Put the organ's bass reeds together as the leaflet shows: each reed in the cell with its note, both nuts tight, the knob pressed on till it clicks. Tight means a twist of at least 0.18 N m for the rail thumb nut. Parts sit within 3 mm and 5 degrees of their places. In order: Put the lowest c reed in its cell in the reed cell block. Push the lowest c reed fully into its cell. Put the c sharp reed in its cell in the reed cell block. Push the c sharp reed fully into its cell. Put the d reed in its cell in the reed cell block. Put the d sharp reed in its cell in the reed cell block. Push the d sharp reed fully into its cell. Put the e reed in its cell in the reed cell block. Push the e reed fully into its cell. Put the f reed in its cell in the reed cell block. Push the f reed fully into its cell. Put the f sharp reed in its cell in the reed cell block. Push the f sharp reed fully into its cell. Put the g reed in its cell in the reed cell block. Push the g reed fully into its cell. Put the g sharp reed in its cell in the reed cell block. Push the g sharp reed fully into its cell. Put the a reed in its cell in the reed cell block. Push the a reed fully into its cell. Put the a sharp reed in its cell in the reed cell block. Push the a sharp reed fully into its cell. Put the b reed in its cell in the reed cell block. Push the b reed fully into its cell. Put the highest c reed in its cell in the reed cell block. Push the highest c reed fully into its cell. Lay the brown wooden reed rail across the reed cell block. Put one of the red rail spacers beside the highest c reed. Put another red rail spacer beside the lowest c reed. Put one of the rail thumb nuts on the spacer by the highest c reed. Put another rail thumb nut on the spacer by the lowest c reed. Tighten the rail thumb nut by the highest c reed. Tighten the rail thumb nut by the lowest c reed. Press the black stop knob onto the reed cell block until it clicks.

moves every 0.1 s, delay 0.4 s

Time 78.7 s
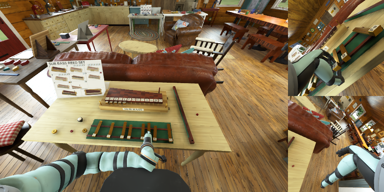C546 R621536332500600500552500585080t513490603i518589604m503590605e631522247 L509660307499598522504522402014t514479590i514442591m506463563e434621269

Lt500498500i500499500
Lt500497500
Lt500501500
Lt500499499i500503499m500500499
Lt500497498i501506498m500500497
Lt500495497i501507497
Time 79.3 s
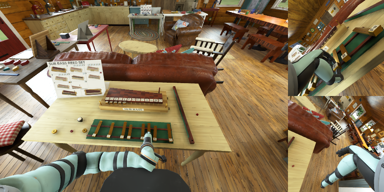C546 R621536332500600500552500585080t513490603i518589604m503590605e631522247 L509660307499598522504522402007t515474590i515446591m506463563e434621269

Lm500500497
Lt501494498m500500497
Li501505498
Lm500500497
hold
L499497499
L499488499i501506498m500500498e501500502
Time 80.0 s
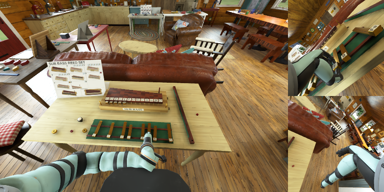C546 R621536332500600500552500585080t513490603i518589604m503590605e631522247 L509660307499598522504522402005t514474590i515448591m506463559e434621269

L498477500e501500501
L492467505e496499501
L483463511t501493497m500499498e490496503
L472474519e477491509
L463488526e466484514
